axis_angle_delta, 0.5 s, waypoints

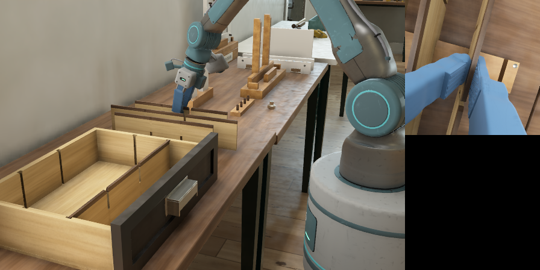R 552 -327 882, 32 -7 -95, -24 -97 -1, 5. Base. Camera 278 1040 1328, 14 -93 -35, -99 -15 0

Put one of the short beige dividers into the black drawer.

position: 0.2 0.8 8.8; rotation: 0.26 -0.10 0.96 0.4; gripper: 0.0
base: 0.0 0.0 0.0
